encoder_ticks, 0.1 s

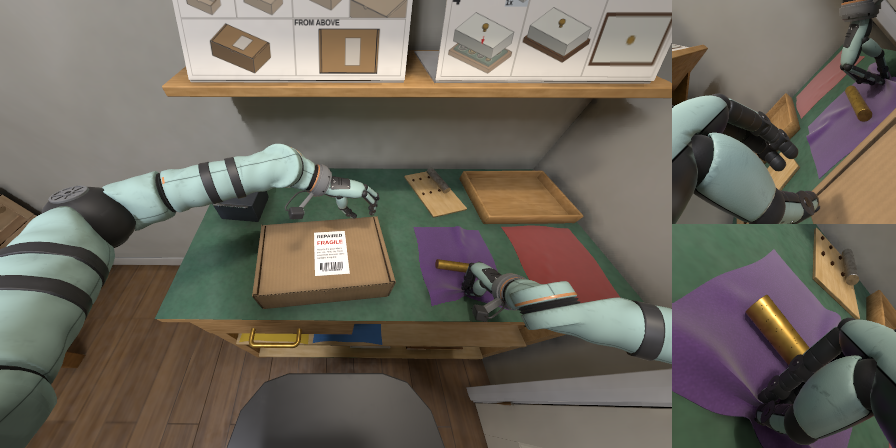R joints 19 90 -46 139 36 -65 102, 369 -318 14, 3 -1 -100, 100 -4 3, 0, tips 13 28 104, 18 37 104, 3 36 104. L joints 79 42 -69 92 126 -40 -32, 495 -62 144, 2 -39 -92, -3 92 -39, 29, tips 12 -19 104, 18 -60 105, 3 -60 105. Torso joints 220. Base. Head 0 43. Camera 155 -1 536, 62 0 -79, 0 -100 0
2267,3068,1522,3626,2454,1307,3205,0,13,28,104,18,37,104,3,36,104,2950,2524,1258,3094,3481,1596,1678,29,12,-19,104,18,-60,105,3,-60,105,220,0,0,2048,2047,2538

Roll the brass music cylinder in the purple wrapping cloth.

2269,3070,1523,3628,2459,1305,3204,0,15,47,97,16,26,98,5,31,101,2950,2524,1258,3094,3480,1596,1679,29,13,-19,104,18,-59,105,3,-60,105,220,0,0,2048,2046,2538
